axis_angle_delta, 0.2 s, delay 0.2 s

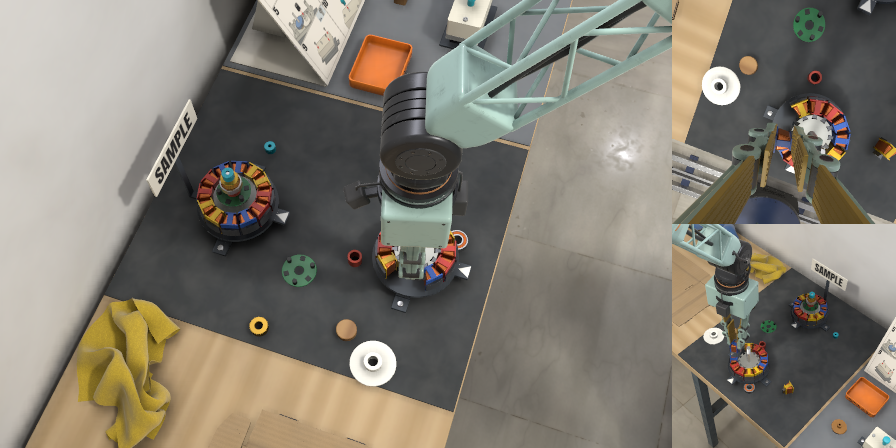R 826 203 120, -1 -1 -100, 26 -97 1, 21. Camera 731 649 1131, 19 -41 -89, -94 -33 -5

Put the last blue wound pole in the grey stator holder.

position: 0.0 0.0 -0.3; rotation: 0.66 -0.75 0.01 0.5; gripper: 1.3
